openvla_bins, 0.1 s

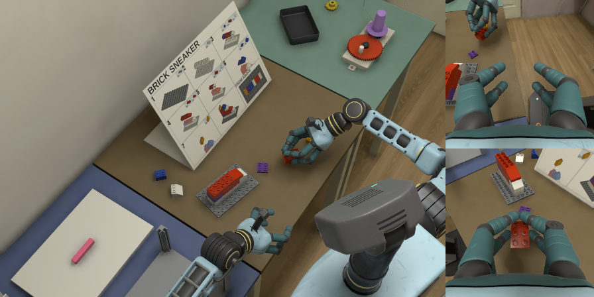R 191 12 1643, -78 50 37, -26 -80 55, 0, tips 19 -7 130, 19 6 130, -19 22 131, -19 -22 131. L 130 192 1430, 61 -15 78, 68 61 -42, 44, tips 19 30 131, 19 -30 131, -19 -29 131, -19 30 131. Base. Camera 1446, -2 -56 -83

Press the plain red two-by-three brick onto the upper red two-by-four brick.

123 125 118 128 125 124 0 128 128 128 128 128 128 128 128 128 128 128 128 128 128 128 128 128 128 101 128 128 128 128 128 128 128 128 128 128 128 128 128 128 128
